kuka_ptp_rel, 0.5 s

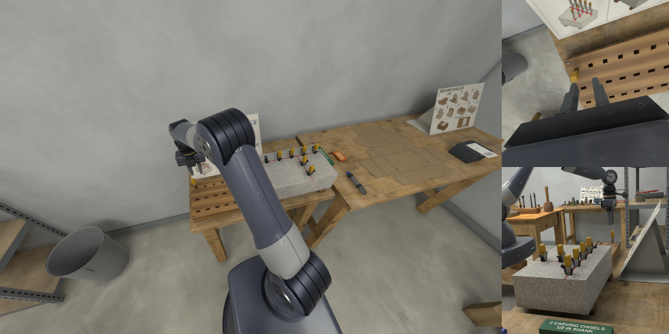R joints -25 49 62 0 70 25, 568 235 122, 0 0 -100, 0 -100 0, 28. Torso joints 494. Base. Camera 18 133 699, 65 -19 -74, -27 -96 0

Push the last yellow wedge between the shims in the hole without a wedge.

PTP_REL {A1 -2.13, A2 3.32, A3 -1.77, A4 0.00, A5 -1.56, A6 2.13}
